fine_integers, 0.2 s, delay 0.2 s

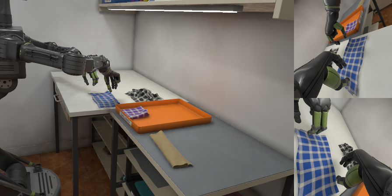R 565 -105 895, 22 0 -98, 68 71 15, 35, tips 15 22 124, 24 71 125, 6 71 125, -10 40 66, -21 39 59. L 473 55 889, 21 -1 -98, -66 74 -15, 35, tips 15 -22 124, 24 -72 125, 7 -72 125, -10 -40 66, -21 -39 60. Base. Camera 93 -1503 1318, 43 85 -30, 90 -43 7
56470,-10490,89506,11093,27135,1206,3461,1513,2180,12424,2383,7147,12487,646,7136,12528,-996,4007,6579,-2145,3887,5935,47299,5524,88912,-10673,27495,-1305,3494,1507,-2170,12447,2397,-7157,12506,669,-7170,12502,-980,-4010,6602,-2129,-3932,5952,0,0,0

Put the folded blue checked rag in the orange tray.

58488,-7716,88459,7478,29067,500,3470,1519,2161,12397,2387,7151,12485,648,7131,12532,-1007,4015,6501,-2080,3868,5913,47937,2608,87823,-6896,29394,-537,3504,1531,-2118,12433,2378,-7213,12492,604,-7168,12468,-990,-3995,6573,-2071,-3952,5955,-6,-4,1
